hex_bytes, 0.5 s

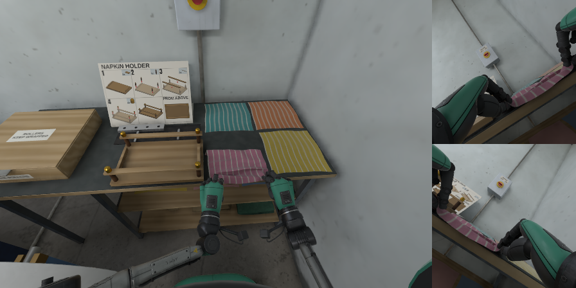R 191 569 362, -18 51 84, -11 -86 50, 0, tips 11 42 124, 21 47 124, 4 52 127, -10 43 56, -22 42 51. L 11 566 348, 7 53 85, -4 85 -53, 0, tips 15 -42 125, 26 -47 125, 6 -48 126, -10 -43 56, -22 -42 51. Base. Head -4 44. Camera 593, 0 73 69, 100 0 0

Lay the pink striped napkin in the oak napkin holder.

7E39F474D8967D780AFED8008008008008008008008008008008008008008008007D06057437A07F87D7FFF800800800800800800800800800800800800800800800800800800800800
